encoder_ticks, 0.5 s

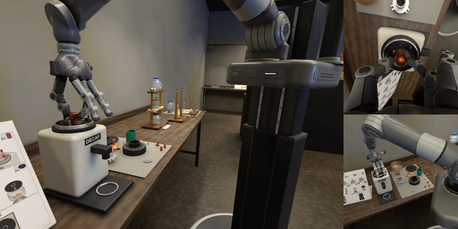R joints -3 60 -43 77 24 70 159, 669 -252 267, 0 0 -100, -69 72 0, 30, tips 0 -28 176, 30 105 172, 0 25 178, -30 100 173. Torso joints 913. Base. Camera 712 381 388, -54 -81 -21, -84 55 3
2014,2732,1556,2927,2326,2844,3857,30,0,-28,176,30,105,172,0,25,178,-30,100,173,913,0,0,2048

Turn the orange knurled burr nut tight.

2090,2686,1694,2926,2205,2786,3409,33,0,-28,176,30,122,160,0,27,178,-30,123,158,914,0,0,2048
